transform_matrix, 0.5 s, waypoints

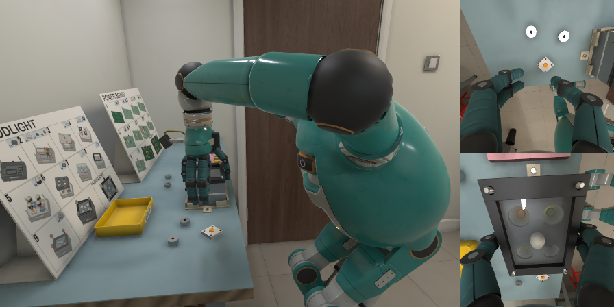R 466 5 72, -3 0 -100, -100 -1 3, 110, tips 0 -64 146, 12 63 147, -12 64 147. L 466 236 122, -1 -1 -100, -17 -98 1, 43, tips 0 31 145, 12 -29 147, -12 -29 146. Base. Camera 437 776 365, -6 -96 -28, -100 7 -3
right matrix: 0.009 -1.000 -0.025 0.466 -1.000 -0.009 0.002 0.005 -0.002 0.025 -1.000 0.072; gripper: 0.110; thumb: 0.000 -0.064 0.146; index: 0.012 0.063 0.147; middle: -0.012 0.064 0.147
left matrix: 0.985 -0.174 -0.005 0.466 -0.174 -0.985 -0.006 0.236 -0.004 0.007 -1.000 0.122; gripper: 0.043; thumb: 0.000 0.031 0.145; index: 0.012 -0.029 0.147; middle: -0.012 -0.029 0.146
base: 0.000 0.000 0.000

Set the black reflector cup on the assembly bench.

right matrix: 0.009 -1.000 -0.026 0.466 -1.000 -0.009 0.002 0.005 -0.002 0.026 -1.000 0.082; gripper: 0.090; thumb: 0.000 -0.047 0.148; index: 0.012 0.048 0.149; middle: -0.012 0.049 0.149
left matrix: 0.985 -0.174 -0.005 0.465 -0.174 -0.985 -0.006 0.231 -0.004 0.007 -1.000 0.122; gripper: 0.044; thumb: 0.000 0.030 0.145; index: 0.012 -0.030 0.147; middle: -0.012 -0.030 0.146
